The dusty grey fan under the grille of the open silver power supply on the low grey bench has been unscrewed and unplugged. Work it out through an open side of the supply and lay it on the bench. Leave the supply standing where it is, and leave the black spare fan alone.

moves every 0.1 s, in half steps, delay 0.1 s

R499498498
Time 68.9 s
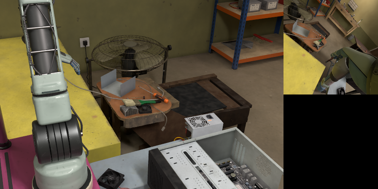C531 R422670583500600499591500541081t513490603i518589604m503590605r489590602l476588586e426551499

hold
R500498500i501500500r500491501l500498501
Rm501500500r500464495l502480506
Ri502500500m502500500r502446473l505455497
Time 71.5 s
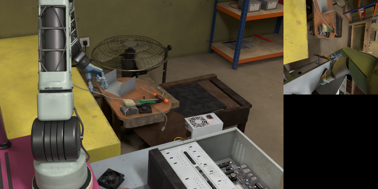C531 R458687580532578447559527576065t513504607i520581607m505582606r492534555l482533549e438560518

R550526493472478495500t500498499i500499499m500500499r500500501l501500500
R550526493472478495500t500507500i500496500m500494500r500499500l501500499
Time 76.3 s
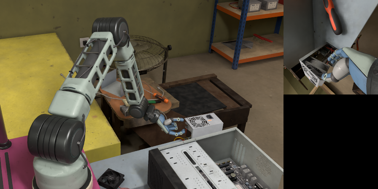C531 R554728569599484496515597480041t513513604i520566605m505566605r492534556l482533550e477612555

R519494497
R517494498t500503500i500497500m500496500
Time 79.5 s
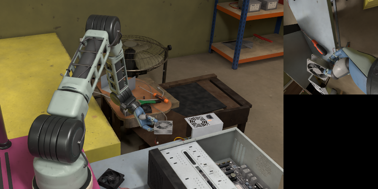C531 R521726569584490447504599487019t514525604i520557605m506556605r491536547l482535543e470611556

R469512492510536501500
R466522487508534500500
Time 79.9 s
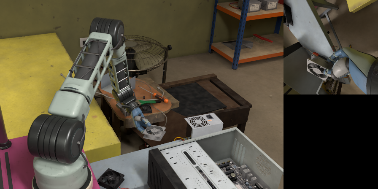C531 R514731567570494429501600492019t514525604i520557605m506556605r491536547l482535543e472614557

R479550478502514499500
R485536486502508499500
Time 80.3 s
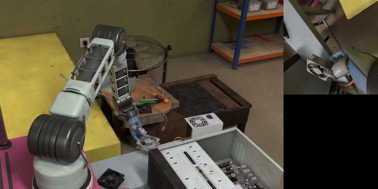C531 R509741562563496422500600495019t514525604i520557605m506556605r491536547l482535543e474622560

hold
hold
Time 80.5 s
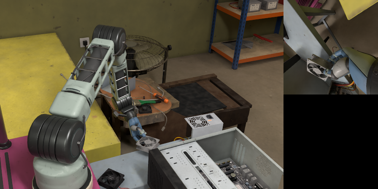C531 R509741562563496422500600495019t514525604i520557605m506556605r491536547l482535543e474622559

hold
hold
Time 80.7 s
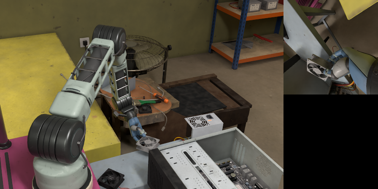C531 R509741562563496422500600495019t514525604i520557605m506556605r491536547l482535543e474622559

hold
R498504499503498503500
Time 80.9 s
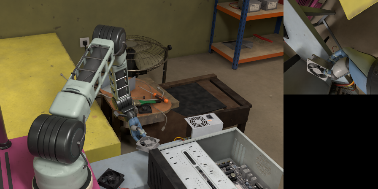C531 R509741562563496422500600495019t514525604i520557605m506556605r491536547l482535543e474621559

R498512499505494504500
R499516498507492504500
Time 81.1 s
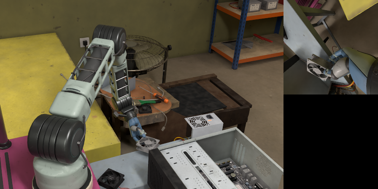C531 R509742562564498423499600496019t514525604i520557605m506556605r491536547l482535543e474621559

R498518499507494504500
R499516498505496504500
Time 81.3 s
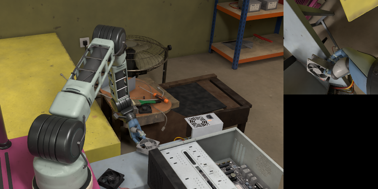C531 R509745563566502425497600500019t514525604i520557605m506556605r491536547l482535543e474622560

R500516494506496502500
R502514492
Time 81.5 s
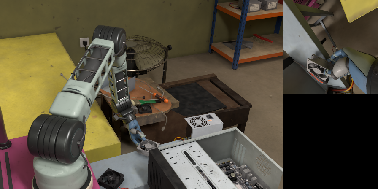C531 R509747562567504426496600502019t514525604i520557605m506556605r491536547l482535543e474622560

R502512492
hold
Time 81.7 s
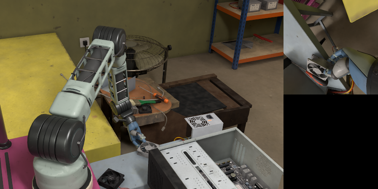C531 R510749561567504426496600502019t514525604i520557605m506556605r491536547l482535543e474623560

hold
hold
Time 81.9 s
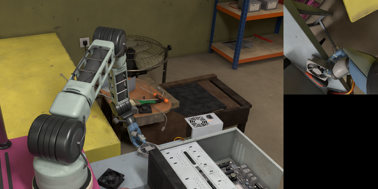C531 R510749561567504426496600502019t514525604i520556605m506556605r491536547l482535543e474623560

Rt502525490i498486496
Rt501516495i499492498m499492497r500500501l501499502
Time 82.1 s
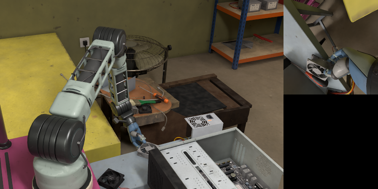C531 R510749561567504426496600502019t514525604i520556605m506556605r491536547l482535543e474623560

Rt500501499i500501500m499502499r500499503l501497503
Rt499491501i500507500m500507500r500498507l500499505
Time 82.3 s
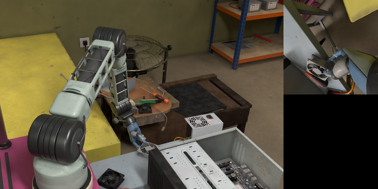C531 R510749561567504426496600502019t514524604i520556605m505556605r491536548l482535543e474623560

Rt499489501i500508500m500508500r500499504l500499503
Rt499489500i500508500m500507500r500500503l500500502
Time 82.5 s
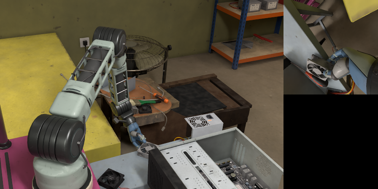C531 R510749561567504426496600502030t513519605i520561605m505562605r491534552l482534547e474623560

Rt500495500i500503500m500503500r500500502l500500501
Rt500499500l500500501
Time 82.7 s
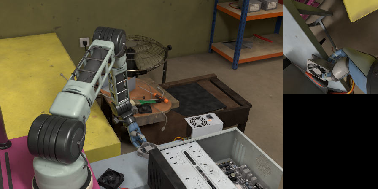C531 R510749561567504426496600502039t512513605i520565605m505565605r491534553l482533548e474623560

R499498502t500499500i500501500m500502500r500500502l500500501
R495496511l501500501
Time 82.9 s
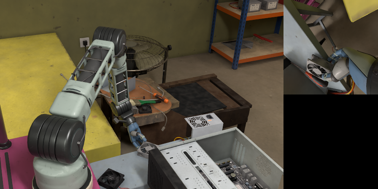C531 R510749561567504426496600502039t513513605i520565605m505565605r491534554l481533548e474624560

R490492522t500496500i500504500m500504500r500500501l501500501
R486484529i500504500
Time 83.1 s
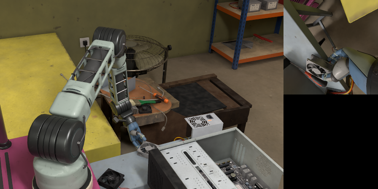C531 R509749563567504426496600502041t512513605i520566605m505566605r491534555l482533549e474624560

R482476535t500496500i500504500m500504500l500500501
R481464538t500496500i500504500m500504500
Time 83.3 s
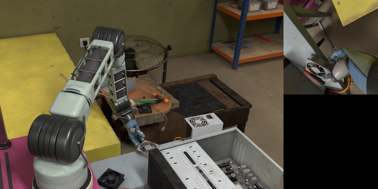C531 R508747567567504426496600502046t512510605i520569605m505568605r491534555l482533549e473624560

R481450538t500496500i500504500m500504500
R482434536
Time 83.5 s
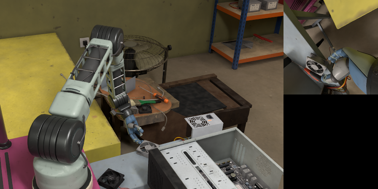C531 R506743571567504426496600502050t512508605i520571606m505571605r491534555l482533550e472622560

R485424533
R486424527
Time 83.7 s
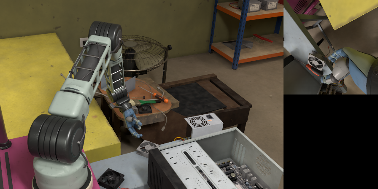C531 R503734576568504426496600502054t512506605i520573605m505573605r491534555l482533550e470615558

R488432520
R492448512
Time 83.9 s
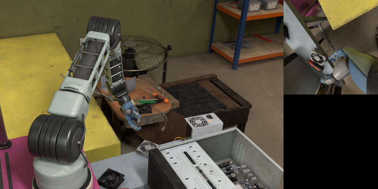C531 R502726578568504426496600502054t512506605i520573605m505573605r491534555l482533550e469611557

R496464507
R499480504
